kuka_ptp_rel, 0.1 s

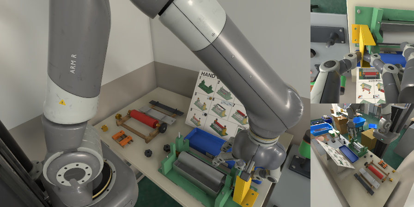R joints 23 16 -23 124 13 46 -170, 418 -282 1030, 18 5 -98, -7 100 4, 0, tips 0 -12 174, 30 95 176, 0 8 177, -30 96 175. Torso joints 817. Base. Camera 21 -365 1518, 53 64 -55, 72 -68 -10

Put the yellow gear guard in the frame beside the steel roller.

PTP_REL {A1 0.53, A2 0.34, A3 0.46, A4 0.07, A5 0.72, A6 0.10, A7 -1.20}
